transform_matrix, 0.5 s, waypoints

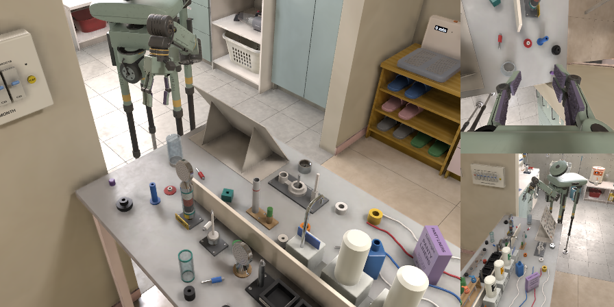R 710 297 1195, 39 -3 -92, 72 -61 32, 60. Base. Camera 1832 789 1944, -76 -16 -64, -20 98 -1
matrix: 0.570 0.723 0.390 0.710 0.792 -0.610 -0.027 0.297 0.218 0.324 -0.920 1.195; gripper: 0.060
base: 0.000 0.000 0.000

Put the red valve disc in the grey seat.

matrix: -0.113 0.987 0.114 0.785 0.993 0.108 0.042 0.331 0.029 0.118 -0.993 1.099; gripper: 0.039
